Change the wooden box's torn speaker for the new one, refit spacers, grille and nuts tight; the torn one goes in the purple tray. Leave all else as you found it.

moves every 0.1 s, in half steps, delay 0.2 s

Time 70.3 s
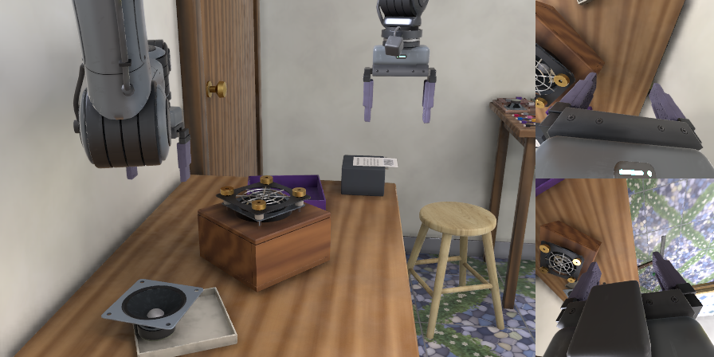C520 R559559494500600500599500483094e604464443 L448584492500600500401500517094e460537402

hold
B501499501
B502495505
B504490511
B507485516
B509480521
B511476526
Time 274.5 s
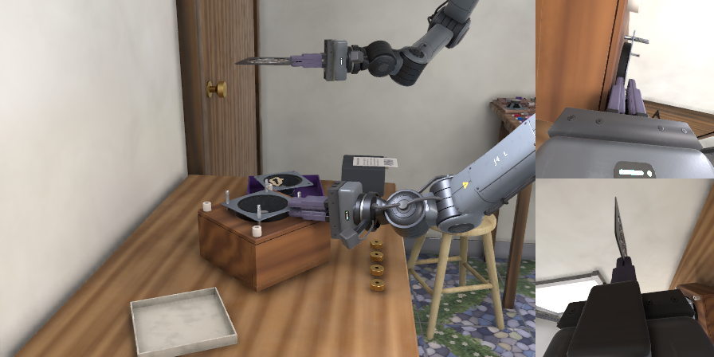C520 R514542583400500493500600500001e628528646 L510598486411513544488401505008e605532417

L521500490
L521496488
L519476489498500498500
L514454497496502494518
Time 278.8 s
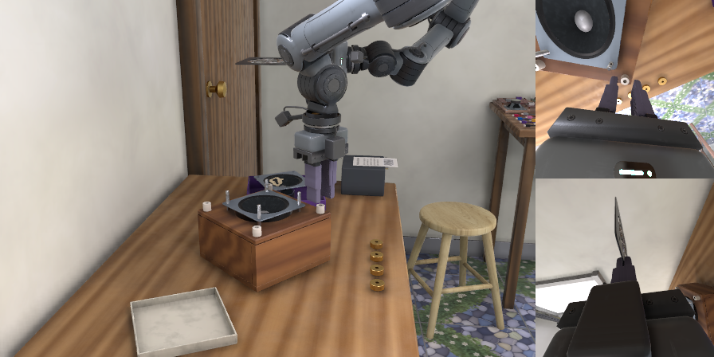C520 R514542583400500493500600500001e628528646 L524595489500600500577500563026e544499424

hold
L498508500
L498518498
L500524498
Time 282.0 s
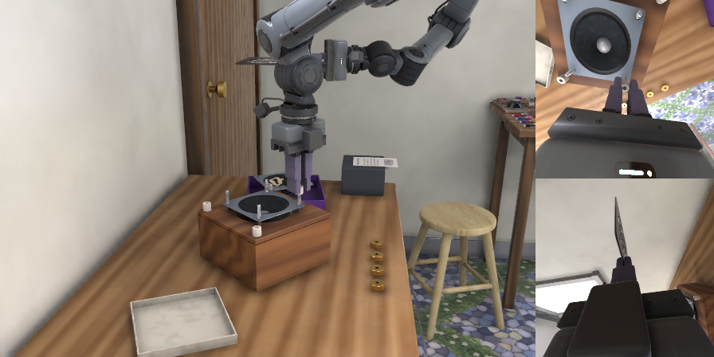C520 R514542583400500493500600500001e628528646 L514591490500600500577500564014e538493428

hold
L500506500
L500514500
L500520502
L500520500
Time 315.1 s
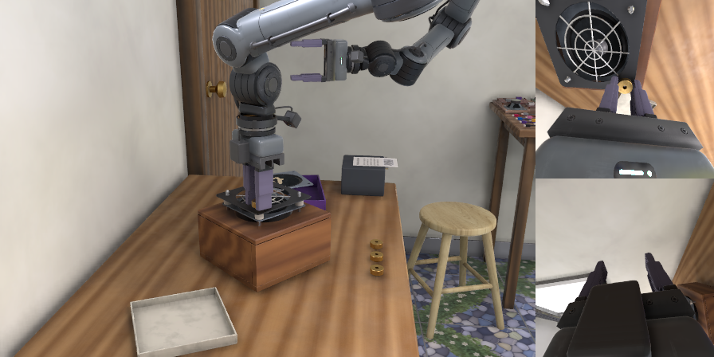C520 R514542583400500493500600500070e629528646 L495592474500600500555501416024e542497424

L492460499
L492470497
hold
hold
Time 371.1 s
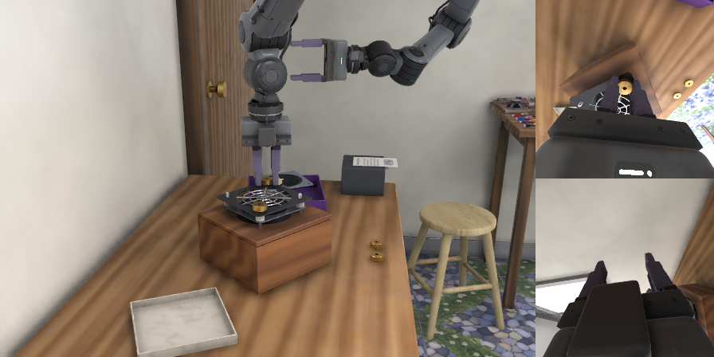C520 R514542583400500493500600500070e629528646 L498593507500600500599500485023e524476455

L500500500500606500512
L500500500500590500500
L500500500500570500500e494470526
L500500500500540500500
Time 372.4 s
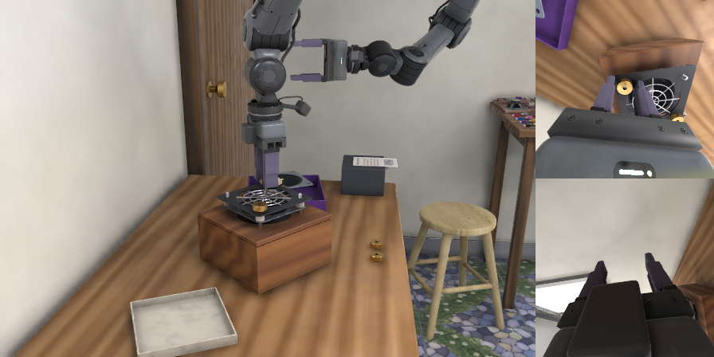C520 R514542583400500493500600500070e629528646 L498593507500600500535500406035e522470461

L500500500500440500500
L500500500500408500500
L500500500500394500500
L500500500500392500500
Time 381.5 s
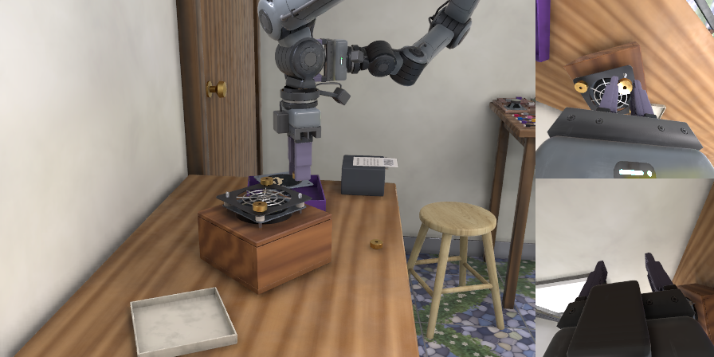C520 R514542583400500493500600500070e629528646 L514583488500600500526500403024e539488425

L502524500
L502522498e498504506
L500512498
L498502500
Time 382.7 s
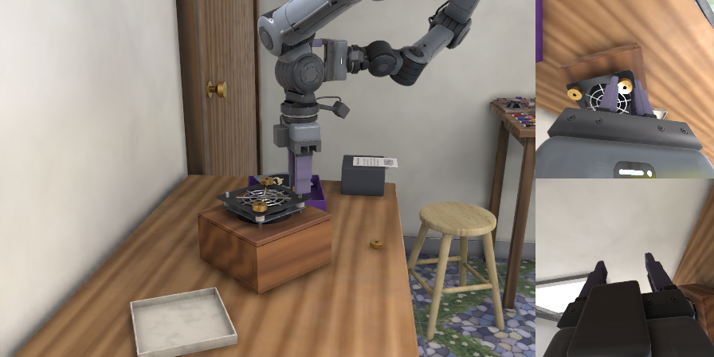C520 R514542584400500493500600500070e628528646 L514590488500600500527500404024e539491426

L500508500
hold
hold
L502502500500516500500
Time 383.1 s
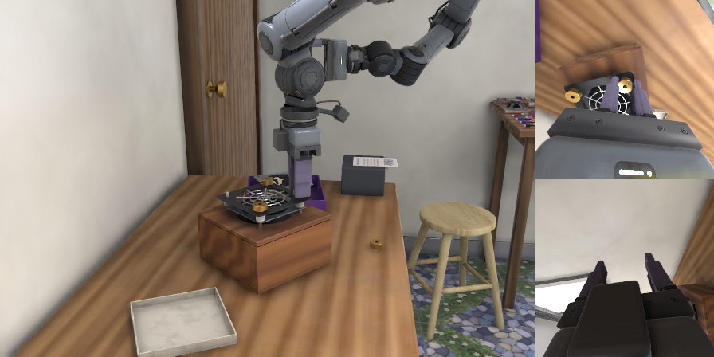C520 R514542583400500493500600500070e628528646 L514592488500600500527500404023e539492426

L500502500500538500500
L500502500500568500500
L502502500500594500500e494486504
L502502500500606500500
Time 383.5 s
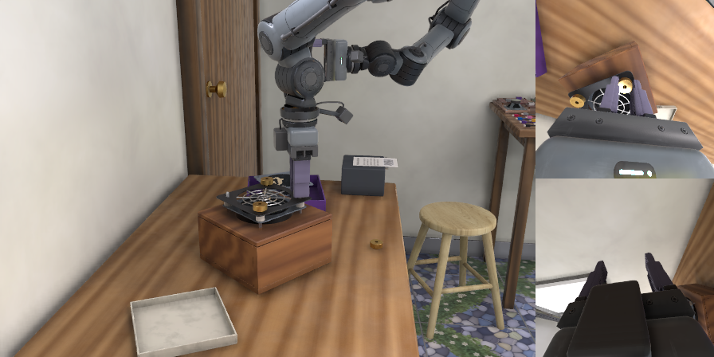C520 R514542583400500493500600500070e628528646 L514592488500600500498500400023e538491427

L500502498500610500500
L500502498500608500500e489482507
L500502498500608500500
L500502498500608500500
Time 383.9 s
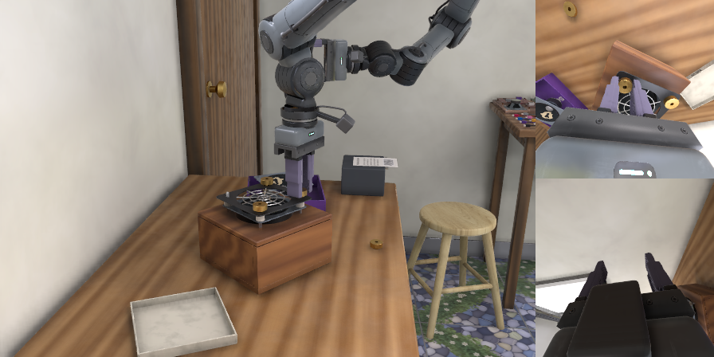C520 R514542583400500493500600500070e629528646 L514592488500600500425500434023e536487428

L500502498500608500500
L500502498500608500500e491482507
L498502498500608500500
L498502498500608502500
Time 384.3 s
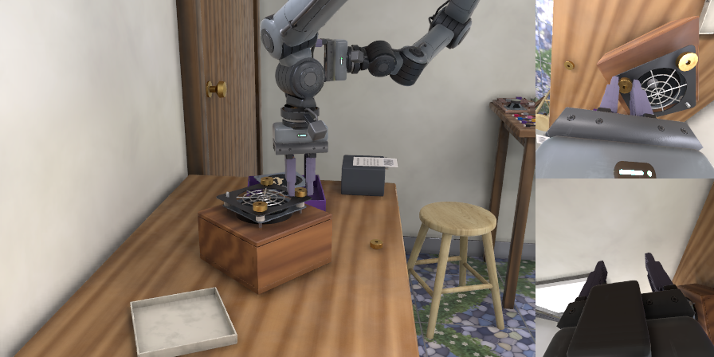C520 R514542584400500493500600500070e629528646 L514592488500600500401500511023e535484429

L498502498500608502500
L498502498500608502500e489478511
L498502498500608502500
L496502498500610500500
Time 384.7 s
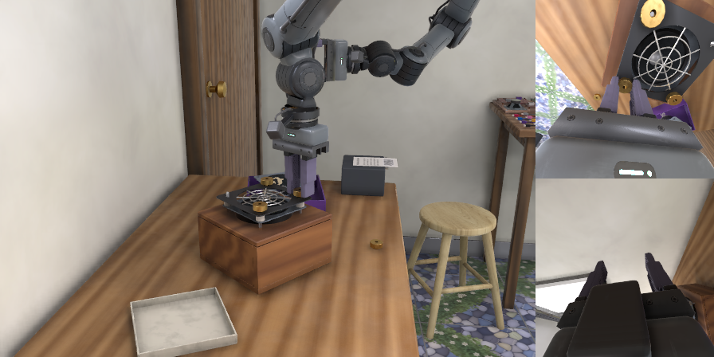C520 R514542583400500493500600500070e629528646 L514592488500600500441500581023e533480431

L496502498500608500500
L496502498500608502500
L496502500500608502500
L496502500500608502500e498494502
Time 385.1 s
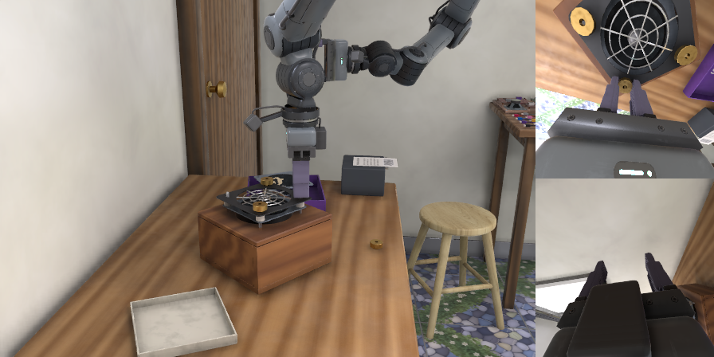C520 R514542584400500493500600500070e629528646 L515592488501600500521500598023e531476433

L496502500502608502500e505506492
L496502500502608500500
L498502500500608500500e500500500
L498502502500608500500
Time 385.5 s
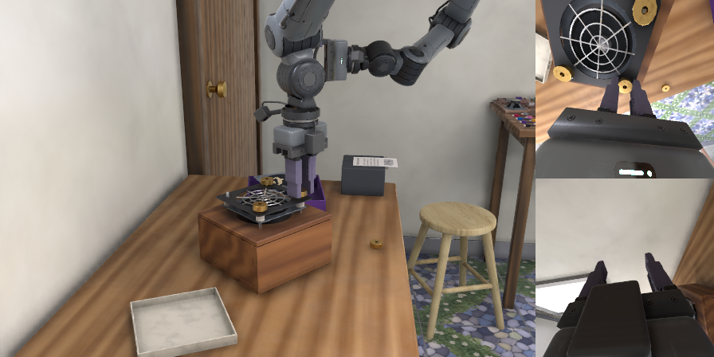C520 R514542583400500493500600500070e629528646 L514592488500600500586500550023e531475433

L498502502500608500500e500502500
L498502502500608500500e502506496
L500502502502608500500
L500502502502610500500
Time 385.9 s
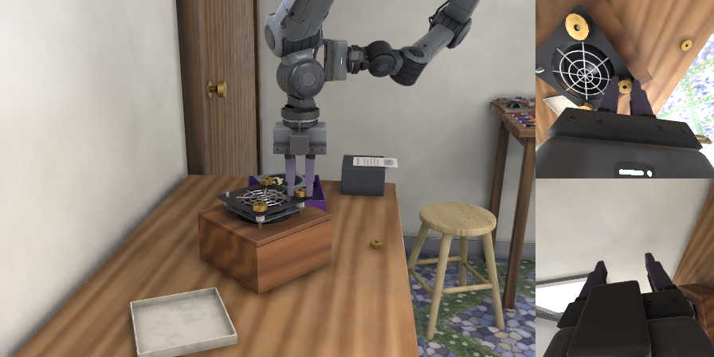C520 R514542583400500493500600500070e629528646 L514592488500600500595500470023e531476433

L500502500500604500512
L500502500500578500500e491480515
L500502500500548500500e488472521
L500502500500524500500
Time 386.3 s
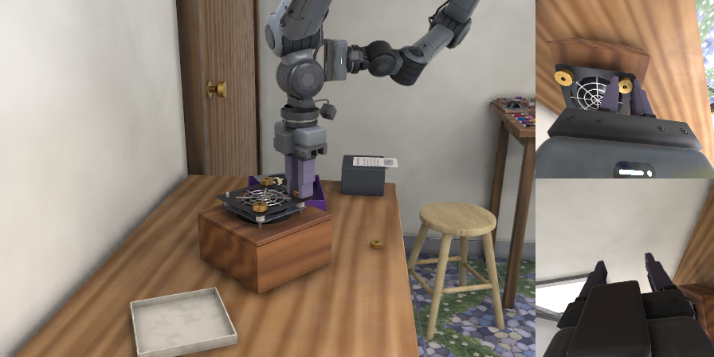C520 R514542583400500493500600500070e629528646 L514592488500600500550500414023e529472436

hold
hold
hold
hold
L500500500500478500500e500500500
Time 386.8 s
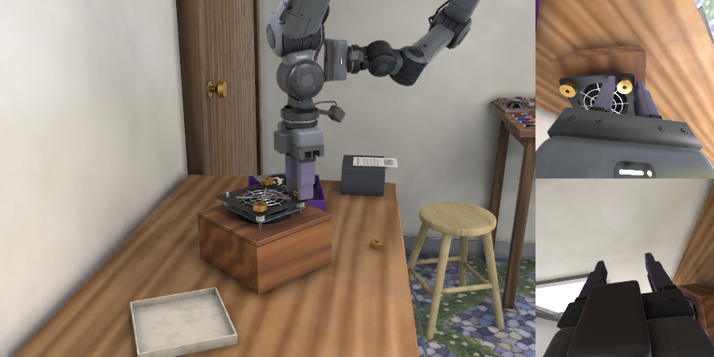C520 R514542583400500493500600500070e628528646 L514592488500600500541500409035e528470438

L500500500500452500500
L500500500500424500500e512530479
L502500500500402500500
L502500498500394500500
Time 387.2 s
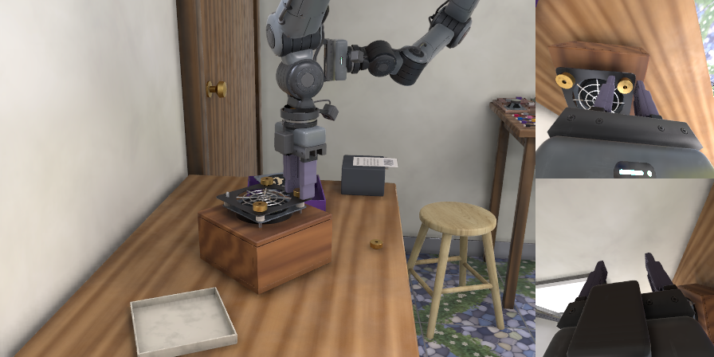C520 R514542584400500493500600500070e629528646 L514592488500600500570500428035e529472436

L498500502500394500500
L498502500500392500500
L500500500500392500500
L502500500500392500500
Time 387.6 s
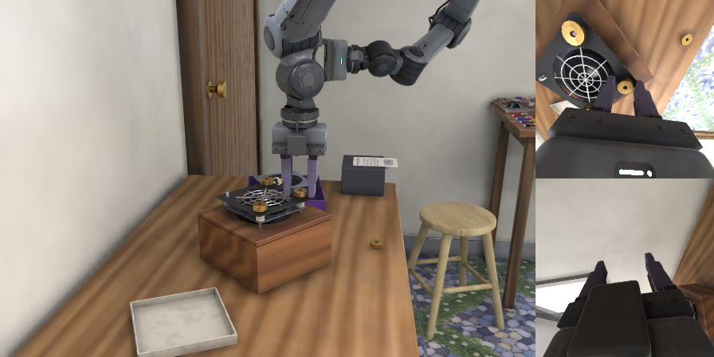C520 R514542584400500493500600500070e629528646 L514592488500600500600500503035e532478432

L500500500500392500500
L500500500500392500500e504514498
L500500500500392500500
L500500502500392500500
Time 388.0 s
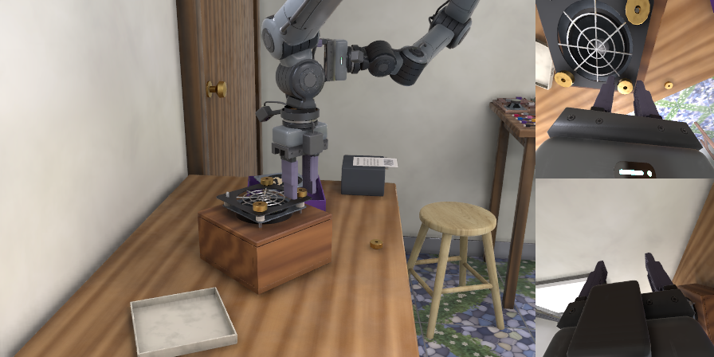C520 R514542583400500493500600500070e629528646 L514592488500600500565500576035e534482430

L502502500498392500500
L500500500498392500500
L500500500500392500500
L500500500500392500500e506510494
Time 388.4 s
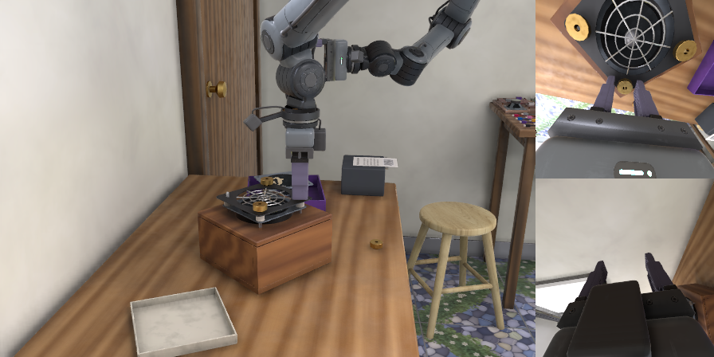C520 R514542584400500493500600500070e628528646 L514592488500600500488500599035e536486428

L500500500500392500500
L500500500500392500500e504508498
L500502500500392500500
L500500500500392500500e504510498
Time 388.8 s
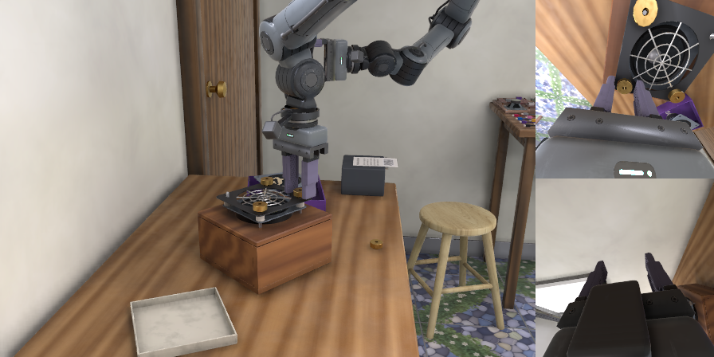C520 R514542584400500493500600500070e629528646 L514592488500600500418500558035e537489427

L500500500500392500500
L500500500500392500500
L502500500500392500500
L500500502500392500500e506512498
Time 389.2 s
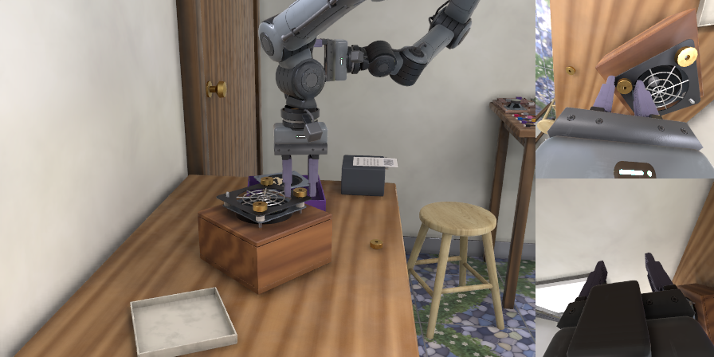C520 R514542583400500493500600500070e628528646 L514592488500600500402500478035e539492426

L500500500500392498500
L500500500500392500500
L500500500500392500500
L500500500500392500500e504510500
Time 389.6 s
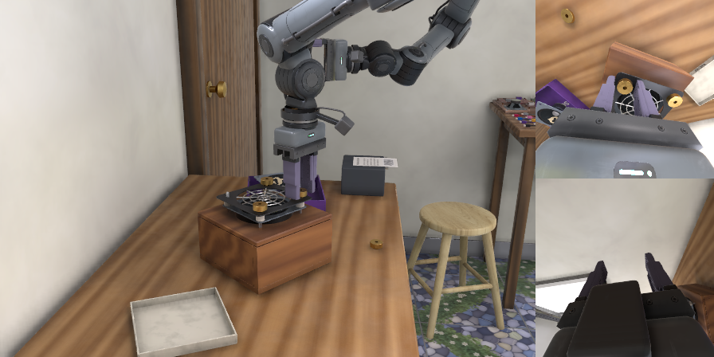C520 R514542584400500493500600500070e628528646 L514592488500600500451500413035e541495426

L500502500500396500465
L500500502500416500500
L500500500500442500500
L500500500500470500500
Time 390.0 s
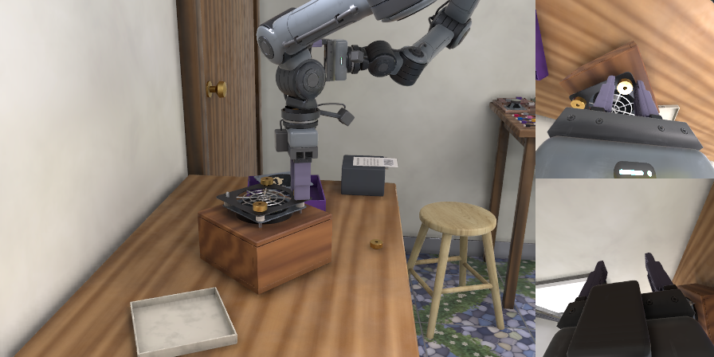C520 R514542583400500493500600500070e628528646 L514592488500600500523500403031e542498426

L498500500500492500500
L498500500500518500500
L498500500500542500500
L500500500500572500500
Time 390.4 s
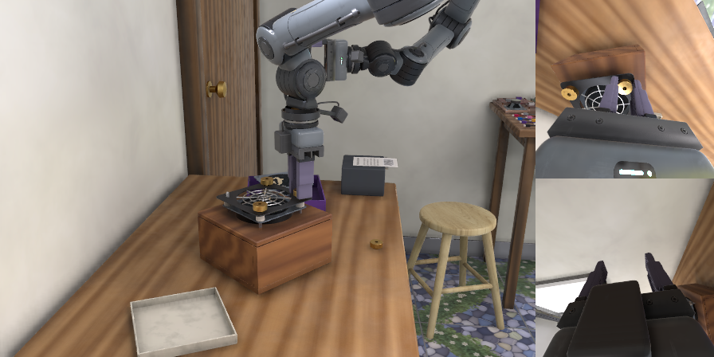C520 R514542583400500493500600500070e628528646 L514592488500600500531500405024e542498426

L500500500500596500500e492484501
L498500500500606500500
L498500500500608500500
L500500502500608500500
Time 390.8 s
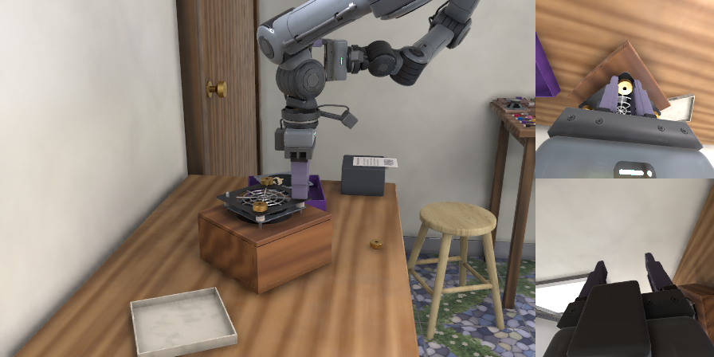C520 R514542583400500493500600500070e628528646 L514592488500600500465500406024e541495426

L500500502500608500500e490482503
L500500502500608500500
L500500502500608500500
L500500502500608500500
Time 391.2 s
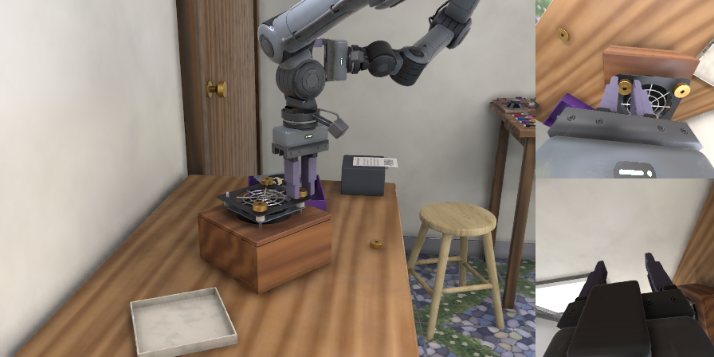C520 R514542583400500493500600500070e628528646 L514592488500600500407500463024e539492427

L500500502500608500500e492482503
L500500502500608500500
L500500502500610500500
L500500502500608500500
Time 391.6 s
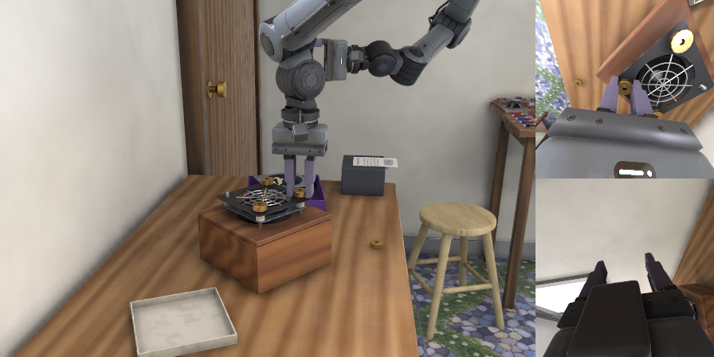C520 R514542583400500493500600500070e629528646 L514592488500600500410500544024e537489427

L502500502500608500500e492484505
L502500500500608500500
L502500500500608498500
L502500500500610498500e489480509
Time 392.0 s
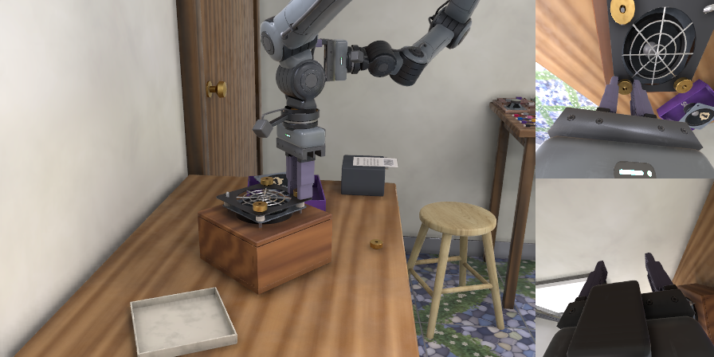C520 R514542583400500493500600500070e629528646 L514592488500600500472500596024e535486428

L502500500500608500500
L502500500500608500500
L502500500500608500500
L502500500500608500500e491480509
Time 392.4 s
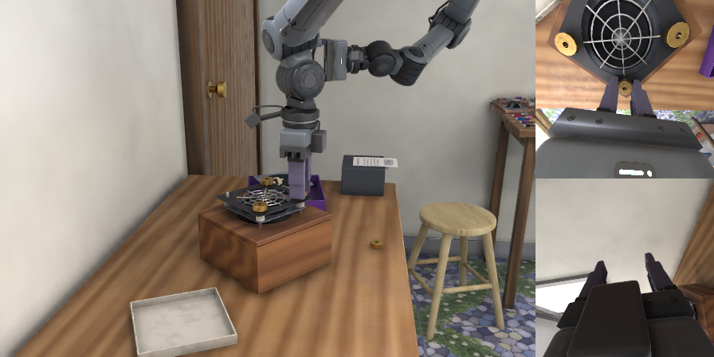C520 R514542583400500493500600500070e628528646 L514592488500600500552500585024e534482430

L500500500500608500500
L500500498500608500500
L500500498500608500500
L500500498500608500500
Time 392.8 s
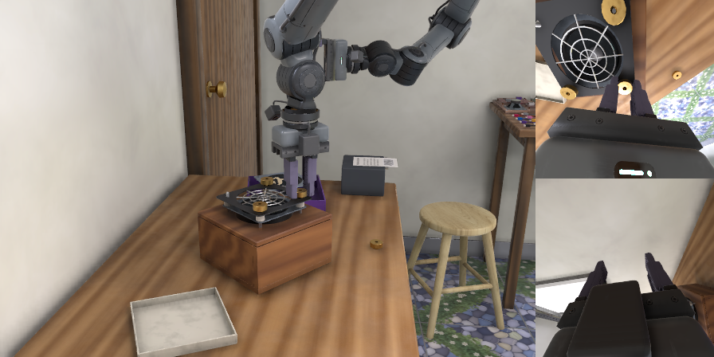C520 R514542584400500493500600500070e629528646 L514592488500600500598500519024e532478432

L500500498500608500500e495492508
L500500498500608500500
L500500498500604500510
L500500498500582500500
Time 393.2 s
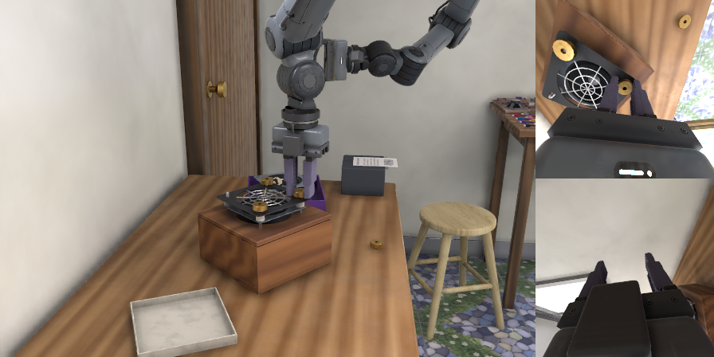C520 R514542584400500493500600500070e629528646 L514593488500600500580500440024e531475434

L500500500500554500500
L500500500500528500500
hold
hold
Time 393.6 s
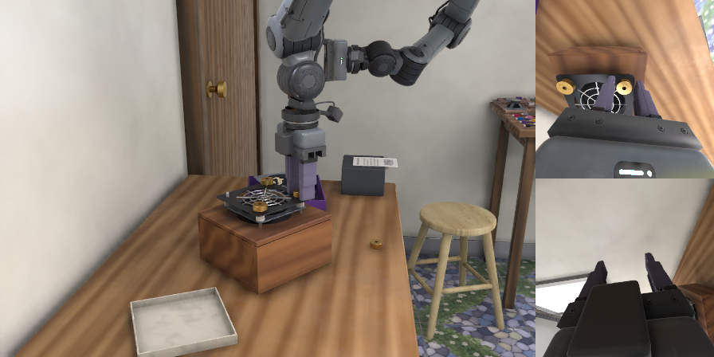C520 R514542583400500493500600500070e628528646 L514593488500600500546500411034e530473435

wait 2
L498500500500480500500
L498500500500456500500
L500500500500426500500
L502500500500404500500
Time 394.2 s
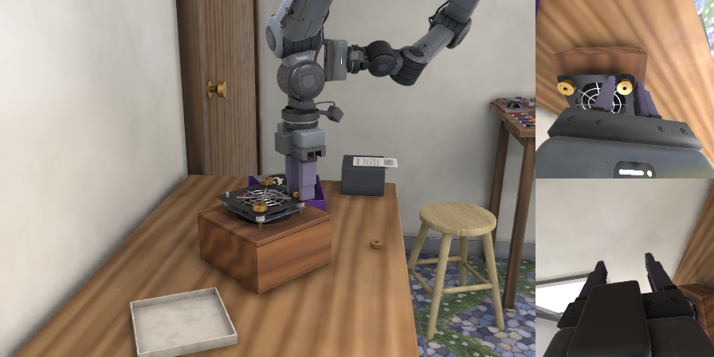C520 R514542583400500493500600500070e629528646 L514592488500600500555500416034e530474435

L500500498500394500500
L500502500500392500500
L500500500500392500500e506518494
L500500500500392500500
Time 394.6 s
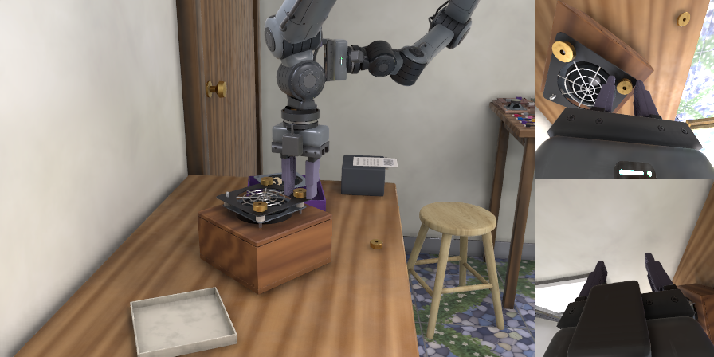C520 R514542583400500493500600500070e629528646 L514592488500600500597500475034e532479432

L500500500500392500500
L500500500500392500500
L500500502500392500500
L500500500500392500500e504512498
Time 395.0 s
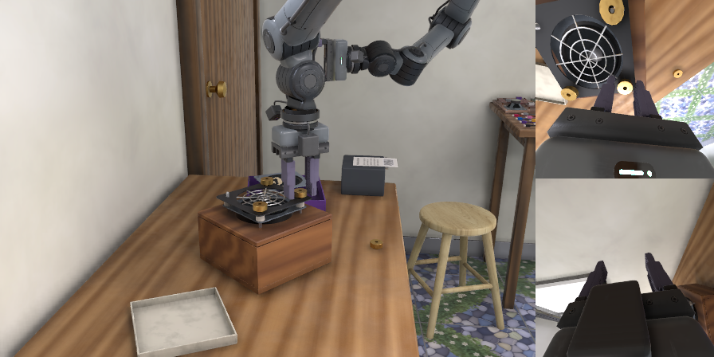C520 R514542583400500493500600500070e629528646 L514593488500600500584500554034e534483430

L500500500500392500500
L498500500500392500500
L500502498498392500500
L500500500500392500500
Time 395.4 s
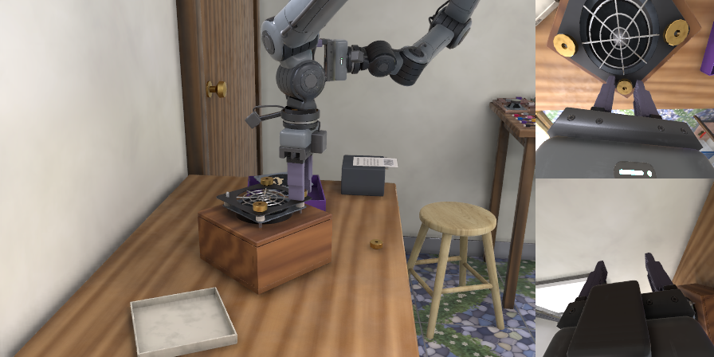C520 R514542583400500493500600500070e628528646 L514592488500600500516500599034e536486428

L500500502500392500500
L500500500500392500500e504510498
L500500500500392500500
L500500500500392500500
